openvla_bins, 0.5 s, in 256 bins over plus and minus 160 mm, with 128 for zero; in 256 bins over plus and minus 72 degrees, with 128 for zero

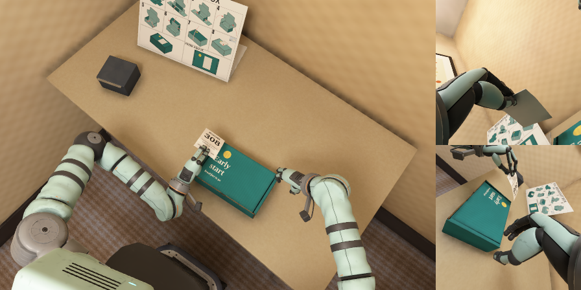R 205 121 995, 1 37 93, -66 -69 29, 35, tips 13 15 104, 18 63 105, 4 63 105. L -36 21 1024, 49 -62 61, -17 62 77, 0, tips 11 -35 104, 16 -42 105, 4 -45 105. Base. Camera 1144, -1 -37 -93

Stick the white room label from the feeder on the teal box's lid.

129 129 128 128 128 128 111 128 128 128 128 128 128 128 128 128 205 182 122 127 128 132 0 128 128 128 128 128 128 128 128 128 128 128 128
